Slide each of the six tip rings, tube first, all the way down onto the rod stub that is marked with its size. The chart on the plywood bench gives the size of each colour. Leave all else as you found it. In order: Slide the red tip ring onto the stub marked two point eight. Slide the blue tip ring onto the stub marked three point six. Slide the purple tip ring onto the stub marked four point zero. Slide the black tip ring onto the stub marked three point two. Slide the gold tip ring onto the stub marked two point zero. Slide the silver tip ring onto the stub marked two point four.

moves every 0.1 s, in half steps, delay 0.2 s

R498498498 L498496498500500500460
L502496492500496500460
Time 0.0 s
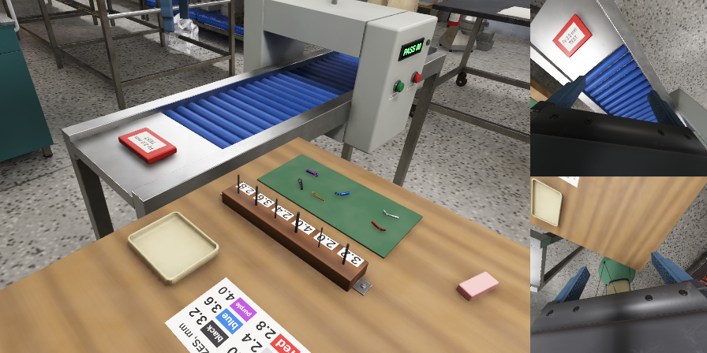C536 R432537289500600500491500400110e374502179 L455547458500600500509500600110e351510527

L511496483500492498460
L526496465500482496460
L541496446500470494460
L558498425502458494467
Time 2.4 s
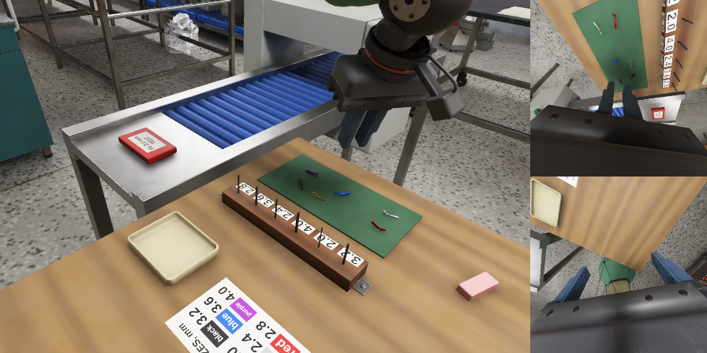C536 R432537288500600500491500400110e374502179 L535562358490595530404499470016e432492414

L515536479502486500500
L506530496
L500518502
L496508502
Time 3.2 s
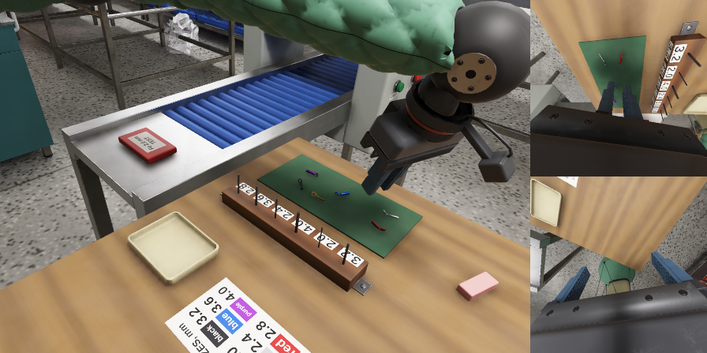C536 R432537288500600500491500400110e374502179 L541572349485594531410500456016e436509392

L500504500
L504512494
L504526492
L504536494
L500540498
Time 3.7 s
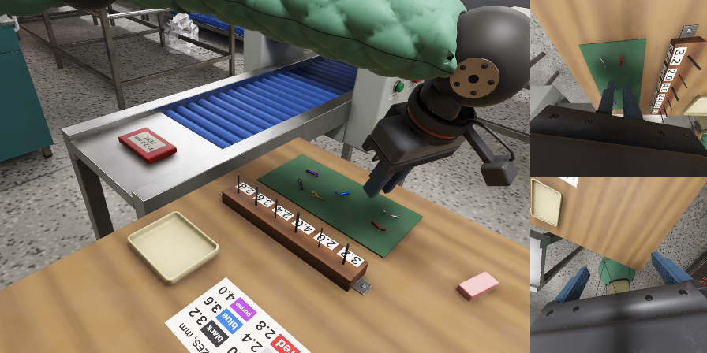C536 R432537288500600500491500400110e374502179 L542573349485594530410500456016e437511390

L498536500e501554448
L496522504
L494510502
hold
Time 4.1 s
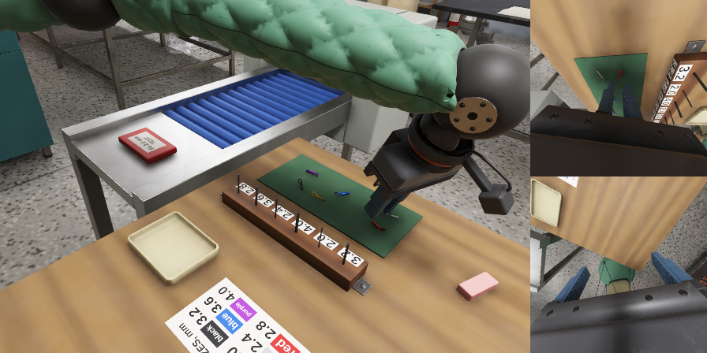C536 R432537288500600500491500400110e374502179 L543581347484594531410499456016e437516387

hold
hold
L494500502
L494504502500498500500
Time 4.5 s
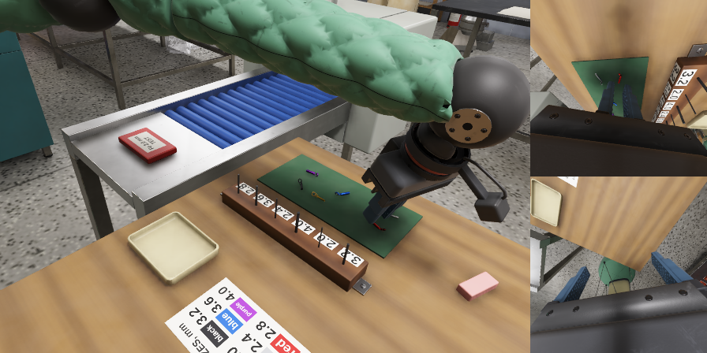C536 R432537288500600500491500400110e374502179 L543583347485594531410500456016e437516386

L494506502500496500500
L494506502
L494504502500498500500
L494504502
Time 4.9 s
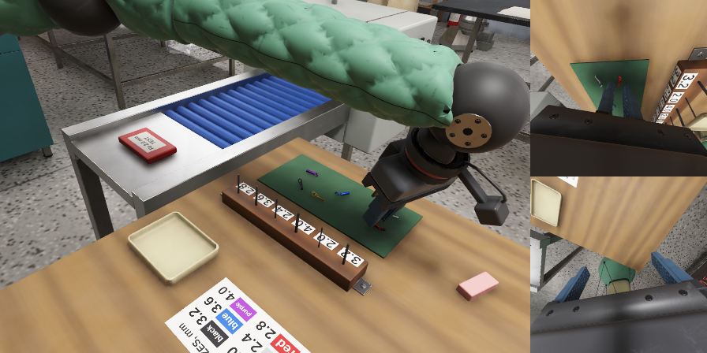C536 R432537288500600500491500400110e374502179 L543584347484594530411500454016e437517386

hold
L494500504
L494500504
hold
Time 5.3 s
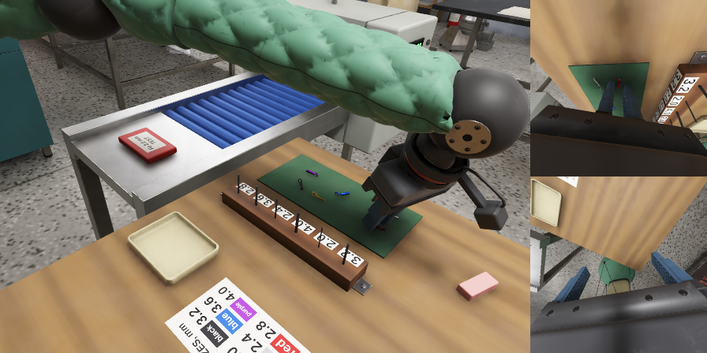C536 R432537288500600500491500400110e374502179 L544585347484594530411499454016e437519385

L492500504
L492500504
L494502504
hold
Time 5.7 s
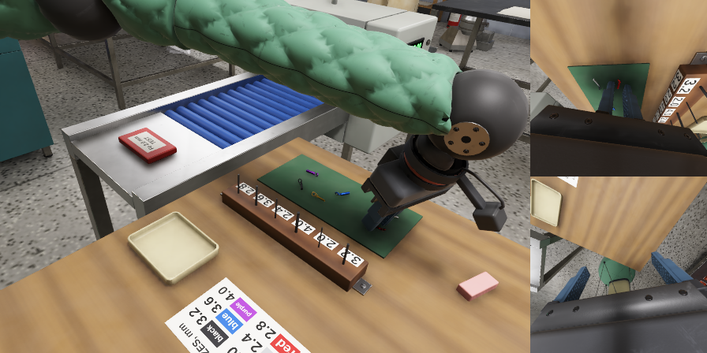C536 R432537288500600500491500400110e374502179 L543586347484594530411499454016e437519385

L492494504
hold
hold
hold
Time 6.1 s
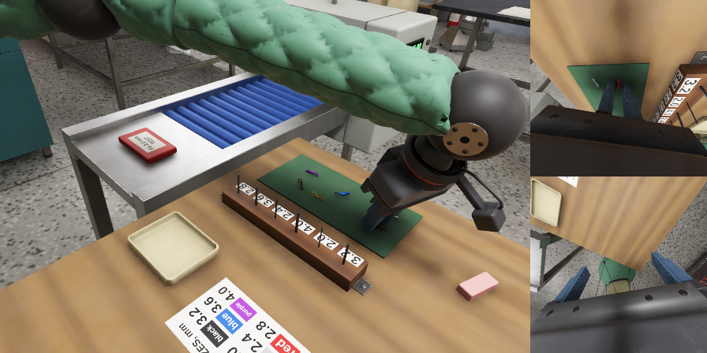C536 R432537288500600500491500400110e374502179 L543586347484594530411499454016e437519385

hold
hold
L496498502500500498484
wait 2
L494496504
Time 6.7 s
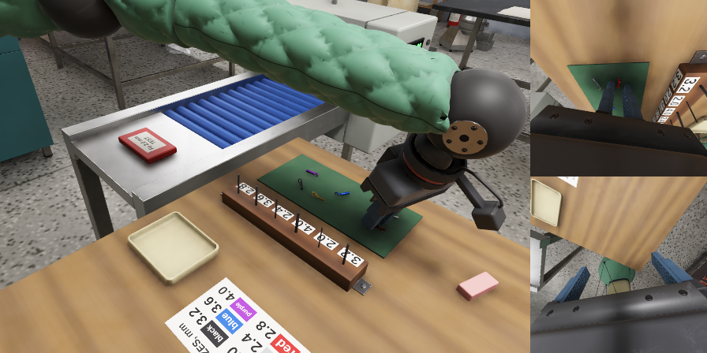C536 R432537288500600500491500400110e374502179 L543586347484594530411500454016e437518386

hold
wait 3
L494482504
L494464504
L492430504
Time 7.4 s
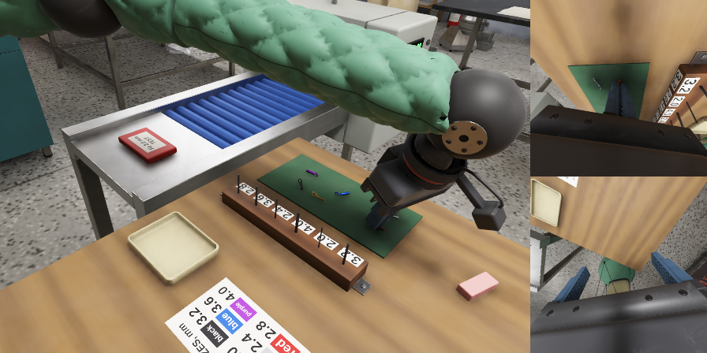C536 R432537288500600500491500400110e374502179 L543586347484594530411500454002e437518386

L490410505496502498500
L482416507488506495500e495458524
L473440511479510491500
L467450514473512489500
